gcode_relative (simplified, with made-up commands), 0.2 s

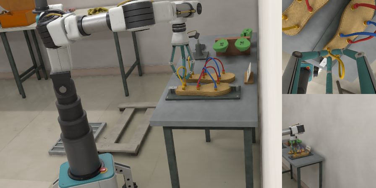R 549 -166 879, -4 -13 -99, -33 -93 14, 12, tips 0 -9 198, 11 8 199, -11 8 199. Base. Camera 232 -1623 1511, 7 91 -42, 98 -15 -16

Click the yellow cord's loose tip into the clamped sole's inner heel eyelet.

G91 G1 X1.3 Y1.5 Z43.4 A0.0 B0.0 C0.0 S35.2
M100 (thumb) 0.0 -15.9 2.3
M100 (index) 10.6 5.0 0.6
M100 (middle) -11.4 5.5 1.1
